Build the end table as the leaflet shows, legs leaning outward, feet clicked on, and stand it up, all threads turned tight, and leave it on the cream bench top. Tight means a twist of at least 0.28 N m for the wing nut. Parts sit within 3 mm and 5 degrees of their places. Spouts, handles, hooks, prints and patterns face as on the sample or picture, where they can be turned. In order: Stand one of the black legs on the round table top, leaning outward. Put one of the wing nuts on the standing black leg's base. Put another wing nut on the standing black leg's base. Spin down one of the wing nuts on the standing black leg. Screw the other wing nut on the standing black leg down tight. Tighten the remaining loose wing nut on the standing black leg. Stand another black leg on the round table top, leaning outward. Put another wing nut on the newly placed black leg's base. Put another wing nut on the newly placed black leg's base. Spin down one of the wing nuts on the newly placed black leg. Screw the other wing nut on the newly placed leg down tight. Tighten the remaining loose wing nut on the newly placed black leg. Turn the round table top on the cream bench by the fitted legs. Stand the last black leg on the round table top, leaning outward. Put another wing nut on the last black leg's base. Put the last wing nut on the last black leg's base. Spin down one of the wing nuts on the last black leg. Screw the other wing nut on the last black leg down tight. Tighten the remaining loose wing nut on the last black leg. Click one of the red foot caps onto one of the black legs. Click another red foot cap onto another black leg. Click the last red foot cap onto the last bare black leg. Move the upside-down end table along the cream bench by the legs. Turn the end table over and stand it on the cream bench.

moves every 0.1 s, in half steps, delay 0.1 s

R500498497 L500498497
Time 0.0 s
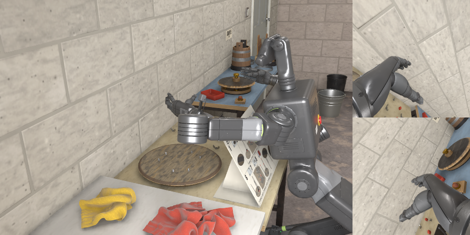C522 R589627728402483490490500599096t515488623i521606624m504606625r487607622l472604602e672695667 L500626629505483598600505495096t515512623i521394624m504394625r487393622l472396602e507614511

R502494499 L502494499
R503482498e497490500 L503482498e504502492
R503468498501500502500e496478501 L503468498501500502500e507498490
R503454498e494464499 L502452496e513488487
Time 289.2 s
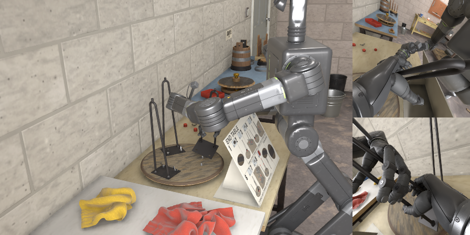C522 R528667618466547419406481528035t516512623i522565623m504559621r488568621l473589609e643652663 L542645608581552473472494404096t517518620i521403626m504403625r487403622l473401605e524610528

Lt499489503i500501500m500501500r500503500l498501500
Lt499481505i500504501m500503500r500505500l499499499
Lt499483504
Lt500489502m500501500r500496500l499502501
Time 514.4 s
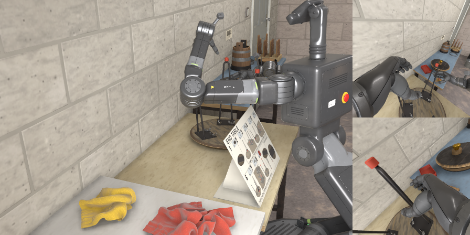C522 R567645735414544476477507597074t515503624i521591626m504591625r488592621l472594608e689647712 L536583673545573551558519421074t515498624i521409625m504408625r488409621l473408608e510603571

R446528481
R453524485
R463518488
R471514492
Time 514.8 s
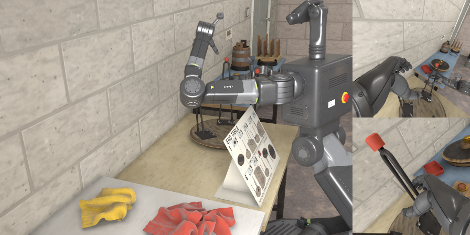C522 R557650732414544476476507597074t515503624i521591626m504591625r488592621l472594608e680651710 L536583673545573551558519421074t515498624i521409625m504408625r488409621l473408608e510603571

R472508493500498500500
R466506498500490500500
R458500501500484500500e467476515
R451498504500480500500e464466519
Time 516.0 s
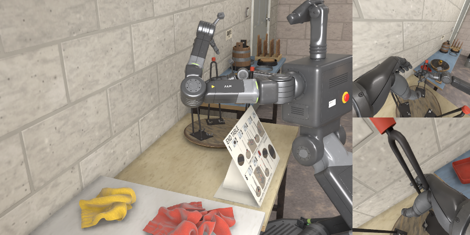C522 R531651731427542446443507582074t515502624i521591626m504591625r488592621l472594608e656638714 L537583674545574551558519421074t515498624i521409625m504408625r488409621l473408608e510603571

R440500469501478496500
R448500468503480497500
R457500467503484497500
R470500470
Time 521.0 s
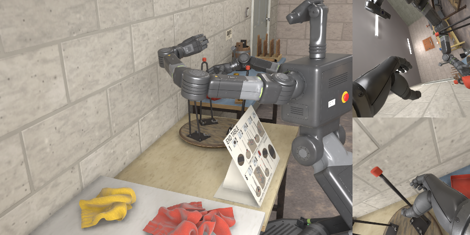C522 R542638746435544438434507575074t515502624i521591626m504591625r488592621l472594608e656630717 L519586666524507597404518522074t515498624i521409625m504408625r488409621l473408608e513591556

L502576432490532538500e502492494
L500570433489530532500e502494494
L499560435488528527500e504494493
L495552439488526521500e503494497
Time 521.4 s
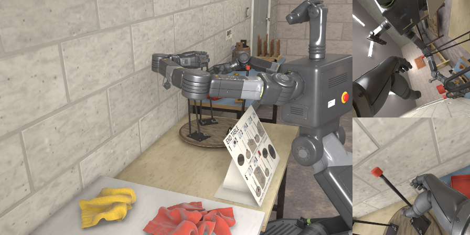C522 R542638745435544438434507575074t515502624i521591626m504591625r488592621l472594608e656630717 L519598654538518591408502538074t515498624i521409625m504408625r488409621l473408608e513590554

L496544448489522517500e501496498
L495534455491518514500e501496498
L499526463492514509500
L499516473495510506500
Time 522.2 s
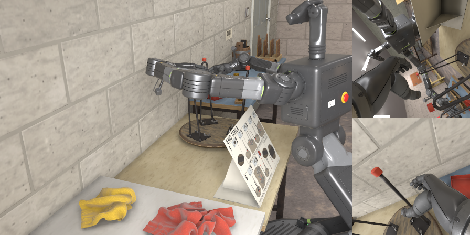C522 R542638746435544438434507575074t515502624i521591626m504591625r488592621l472594608e656630717 L518608643548530582415496552074t515498624i521409625m504408625r488409621l473408608e514590553

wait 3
L506496499
L507494501
hold
hold
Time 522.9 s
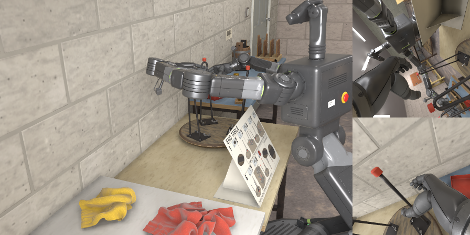C522 R542638746435544438434507575074t515502624i521591626m504591625r488592621l472594608e656630717 L518607643548530582415496552074t515498624i521409625m504408625r488409621l473408608e514590553

hold
R527494496t500499500i500501500m500502500r500502500l500501500 L512520492t500502500i500498500m500498500r500498500l500497499
R553490492502500501500t500494500i500506500m500506500r500506500l500504498 L522544482t500506500i500494500m500494500r500494500l500494497
R584486489506498502500 L533574475m500495500
R600484481510494503500e604510512 L536590475
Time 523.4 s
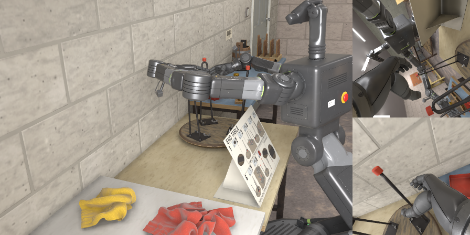C522 R550637744435544439434506575084t515497624i521596626m504596625r488597622l473594607e665632719 L521615641548529582415496552084t515503624i521404625m504404625r487404621l473406607e514593549

R610490473519490505500e614512506 L530606483e501526483
R613498463526484509500e617516495 L519614492e497522503
R608504454538478513500 L498616512
R600510447549472516500 L482614529
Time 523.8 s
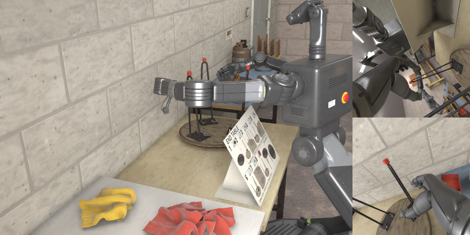C522 R570636738437551441428491569086t515496624i521597626m504597625r488597622l473594607e687635719 L525636639548529582415496552085t515504624i521403625m504403625r487403621l473406607e514598548

R584516442554470519500 L465606546
R570520443557470518500 L453596557
R555524442557470518500 L445586564
R547524443556470517500 L443578567
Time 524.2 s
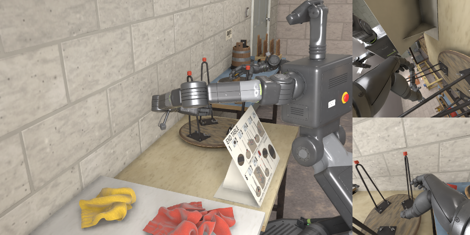C522 R584640728441564451420460545086t515496624i521597626m504597625r488597622l473594607e702640713 L516656649549529582415496552085t515504624i521403625m504403625r488403621l473406607e510605567

R542526442556470517500 L454568569e505554620
R542526442557472518500 L468558567e515552611
R542528442557474518500 L492538558e515538582
R544528440557474518500 L506524546
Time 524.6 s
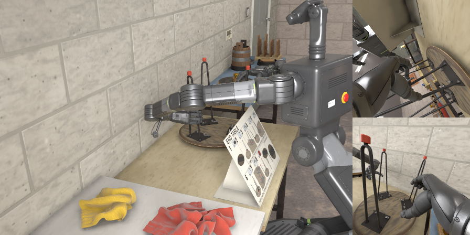C522 R591645719441572464420442515086t515496624i521597626m504597625r488597622l473594607e710644707 L510667660549529582415496552085t515504624i521403625m504403625r488403621l473406607e512615588

R544528440559476517500 L511508527
R542528442560478518500
R541528440560480518500e553506461 L500498500
R541530440560482518500
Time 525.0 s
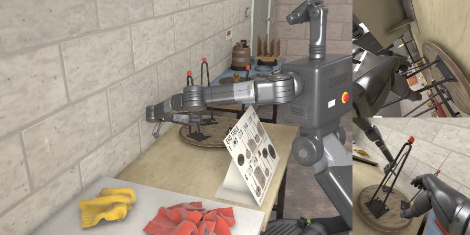C522 R600652707435575487429434475086t515496624i521597626m504597625r488597622l473594607e720647699 L511669665548529582415496552085t515504624i521403625m504403625r488403621l473406607e513616591

R542530442562484519500
R542532442562486519500
R542532442562488519500
R541532440562490519500
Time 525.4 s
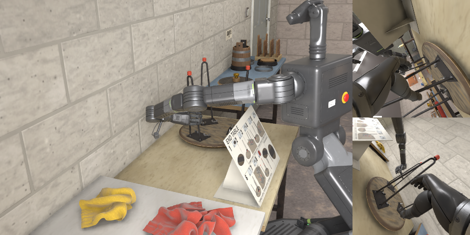C522 R607657699427568507439441447086t515496624i521597626m504597625r488597622l473594607e730648689 L511669665548529582415496552085t515504624i521403625m504403625r488403621l473406607e513616591

R541534440562490522500
R540534442562492522500
R537534445562492522500
R531534446563492521500e527526388
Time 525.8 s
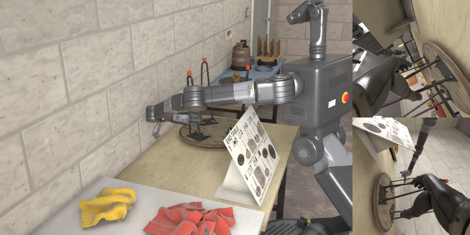C522 R615664687417547529451463421086t515496624i521597626m504597625r488597622l473594607e738654670 L511669665548529582415496552085t515504624i521403625m504403625r488403621l473406607e513616591

R522534448562492522500e515526391
R511536452560494521500
R479532462558494521500
R445528476550494518500
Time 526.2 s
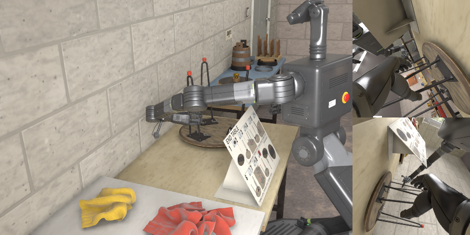C522 R617669679411524539457487410086t515496624i521597626m504597625r488597622l473594607e738660650 L511669665548529582415496552085t515504624i521403625m504403625r488403621l473406607e513616591

R410516496532496511500
R395506512515498504500
R396498523
R407498525
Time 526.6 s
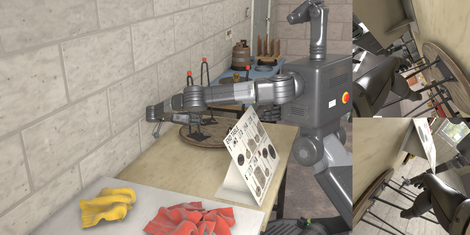C522 R598671679409510540460502408086t515496624i521597626m504597625r488597622l473594607e722672656 L511669665548530582415496552085t515504624i521403625m504403625r488403621l473406607e513616591

R429500524
R448502519
R473502511
hold
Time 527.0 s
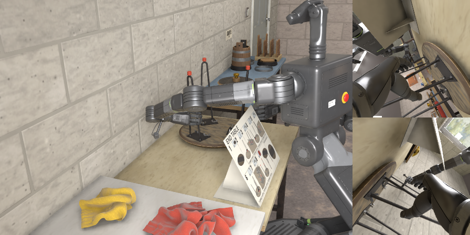C522 R586672683409510540460502408086t515496624i521597626m504597625r488597622l473594607e711677662 L511669665548530582415496552085t515504624i521403625m504403625r488403621l473406607e513616591

hold
hold
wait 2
R504498501 L500498500
hold
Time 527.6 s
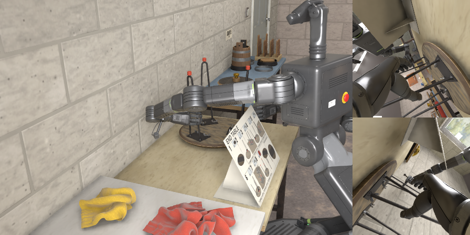C522 R586672683409511540460502408086t515496624i521597626m504597625r488597622l473594607e711677662 L511669665548529582415496552085t515504624i521403625m504403625r488403621l473406607e513616591

hold
hold
R491500505 L507504511
R476502511 L514508521
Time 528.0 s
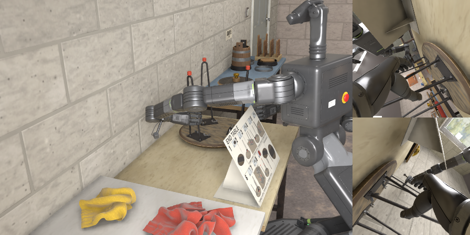C522 R586672683409511540460502408086t515496624i521597626m504597625r488597622l473594607e711677662 L511669665548529582415496552085t515504624i521403625m504403625r488403621l473406607e514617591

R462504518 L522512533
R457504521 L525512539
R458504520 L525512539
R463502516t500505501i500498500m500496501r500497500l499496502 L521510535t500497500i500503500m500503500r500503500l499504502
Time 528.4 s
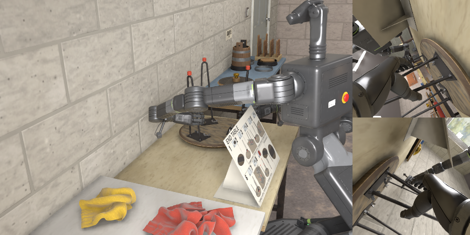C522 R578673687409511540460502408086t515496624i521597626m504597625r488597622l473594607e702679666 L515672672548530582415496552085t515504624i521403625m504403625r488403621l473406607e515619596

R471502513t500510501i500492500m500491501r500491500l499491502e465508505 L517508527t500491500i500509500m500509500r500509500l499509502
R480500509t500513500i500489500m500488500r500488500l500487501 L513504519t500488500i500512500m500512500r500513500l500512501
Rt500510500i500489500m500488500r500488500l500493500 L510502510t500488500i500512500m500512500r500513500l500511500
Rt500509500i500489500m500488500r500488500l500505499 Lt500488500i500512500m500512500r500512500l500511500
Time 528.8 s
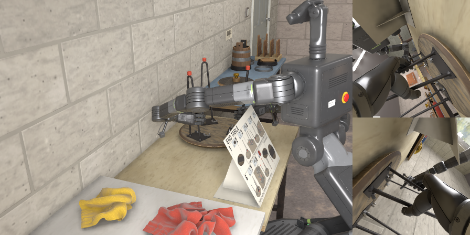C522 R574673689409511540460502408059t515509625i521584626m504583626r488583622l473582610e697680667 L517674677548530582415496552058t515491624i521418625m504417625r488418621l473421609e517621600

Rt500498500i500489500m500488500r500488500 Lt500501500i500512500m500512500r500512500l500512500
Ri500488500m500487500r500488500 Li500512500m500512500r500512500l500512500
Ri500501500m500487500r500488500 Li500512500m500512500r500512500l500498500
Rm500487500r500488500 Li500498500m500512500r500512500
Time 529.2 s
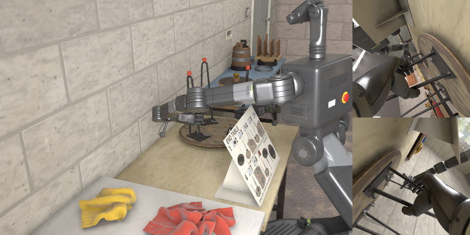C522 R574673689409511540460502408051t515506625i521578626m504566626r488567622l473589609e697680667 L518674676548529582415496552048t514494624i521429626m504433625r488433621l472428609e517621600

Rt500509500i500494499m500500499r500497500 Lt501497500i500501500m500503500r500504500l500501500
Rt501527497i499482497m500499497 Lt501480499i500510498m500500499l500501500
Rt503541490i499475494m500495496r500502500l500499500 Lt502465494i500520495m500502497l500501500
Rt503542489i499476494m500492497l500497501 Lt504456488i500525491m501507496l500503500
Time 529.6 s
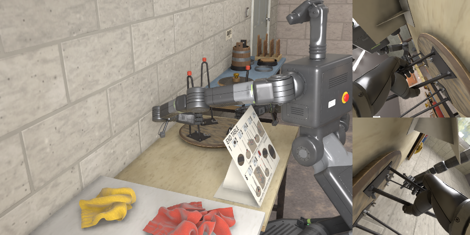C522 R574673689409510540460502409036t516516623i521573624m504560622r488566622l473590609e697680667 L517674677548529583414496551038t515487624i521431625m504437623r488436621l472428609e517621600

Rt503538490l500496501 Li499523492
Ri500477494l500495501 Lt503458487i499524493m500506498r500504500
Rt502535491m500499500 Li499522495l500505499
Ri500477495l499496501 Lt503459488m500502500
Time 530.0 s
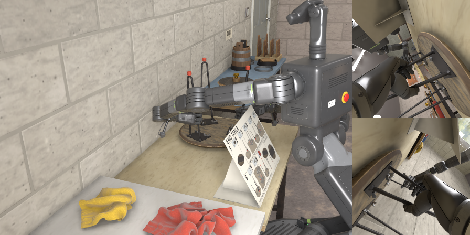C522 R574673689409511541459501409034t516517623i521573624m504559622r488566622l473587610e697680667 L517674677547529583414495551032t515486623i519432624m504445621r488439621l472432609e517621599

hold
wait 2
R503490503497498497500 L504490498494504498500
R505482507494498498500 L506480499491504498500
R509466515490496497500 L511466506485502496500i501524493
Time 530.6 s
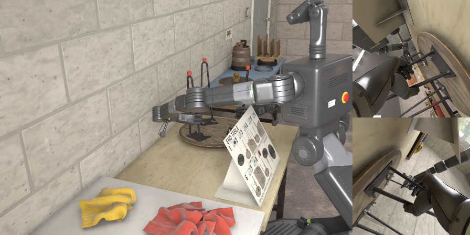C522 R574673689409513540460501408034t516517623i522574624m504559622r488566622l473587609e697680668 L517673677548530583414496551033t516486624i519433624m505445621r488439621l473432608e517620599

R511448524484496497500 L514448511481502495500
R515428535477494497500m500498499 L518430520474500494500t500457487i500522493
R518420541470492496500 L520414519468502492500
R521410541468492495500t498534491i498475495 L523410519466502491500t498457487i499520494e503446528
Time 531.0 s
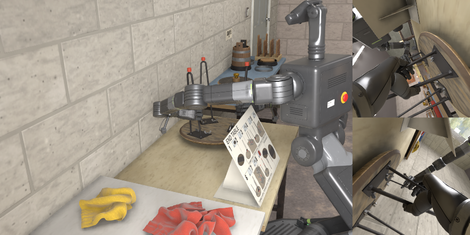C522 R574667694409519536462492408033t519518623i523574624m504558622r488566622l474588609e696677675 L519667680546537581413503549032t518487624i521435624m505445621r488439621l474431608e515613598

R522414536469492493500 L523414516466502488500t501456487i499521494l499502501e508454535
R521418535469492493500i498478495 L521418515466500488500e510462539
R520424532468492492500 L521420515466500485500e514470540
R520430532471492492500 L521426512469500485500l498503500e516476544
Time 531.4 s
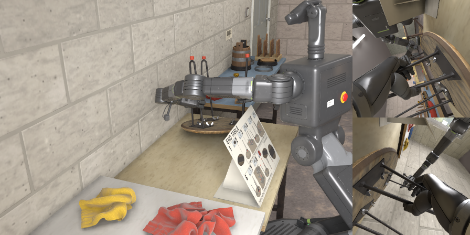C522 R577655701408529528465476409029t519519623i522570624m504557621r488566622l473587610e694673685 L522655685546550574412516544033t519489624i521437624m505445621r488439622l474428609e516604601

R520438529474492491500t497532491i498481495m500501500l500497501e483474546 L521436509471502484500e517484542
R518444525477494494500e484480539 L519444508476502485500e517490542
R516454518481494495500e486486533 L515454504479504488500
R512462510t500534490l499499500e491486524 L511462499
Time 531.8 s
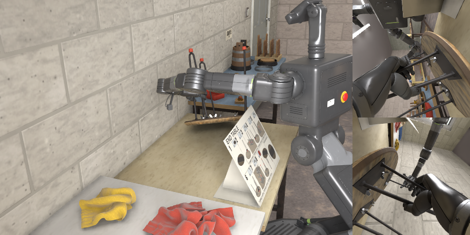C522 R579647706409537519467464413029t519519623i521569623m504558621r488566622l474588609e691669691 L525648688547558567412527539033t520489624i521436624m505445621r488439622l473428609e517600605

Re496490515 L508470494492504491500
hold
Rl499498501
L504478493
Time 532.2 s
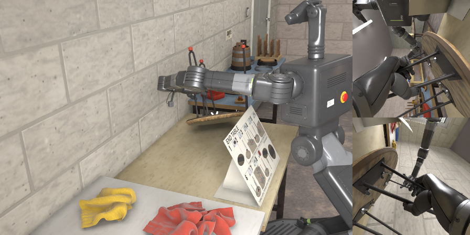C522 R580646707409539517467462414028t520521622i521570624m504558621r488566622l473589609e691669691 L526647688548559565412530537033t520489624i521436624m505445621r488439622l473428609e517600605

hold
hold
hold
hold
R508478506493498499500 L505476497494504492500
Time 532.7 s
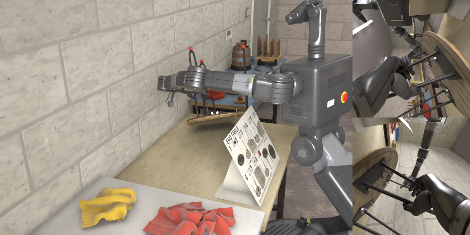C522 R580645707409539517467462413028t520521622i521569623m504558621r488566622l473590609e691669692 L526646688548559565412530537033t520489624i521436624m505445621r488439622l473428609e517600605

R511470514487496497500 L509470502488502490500
R513458526481496495500 L513460506482502488500
R516448528475494493500l499497501 L518452507476500485500
R519440534471492492500 L522446508471498484500
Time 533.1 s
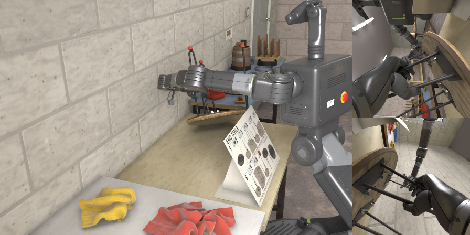C522 R580643711410542513468457416028t520520622i521569623m504558621r488566622l474590609e689666695 L527645690548562561413535534034t519489624i521436624m505445621r488439622l473427609e519599608

R523438535468492489500 L525442507468496482500
R522438536466492488500 L526440506467496481500
R521438535466492488500 L525442505468496479500
R518440535466492488500 L522442502468496479500
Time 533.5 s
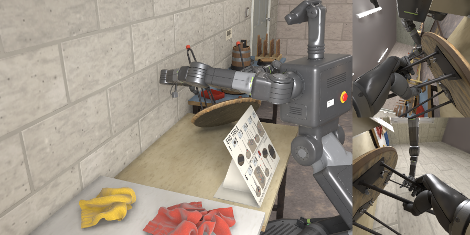C522 R583636717414551497468442425028t520520622i520569623m504558621r488566622l473590609e686661702 L532638693551570549415549519033t521489624i521436624m505445621r488439621l473429609e520596611

R517438532467492486500 L523440501470494480500
R518444528467492486500 L521440499471494482500
R517446524470492486500 L521438496471494479500
R516446518470492486500 L519436495471494479500
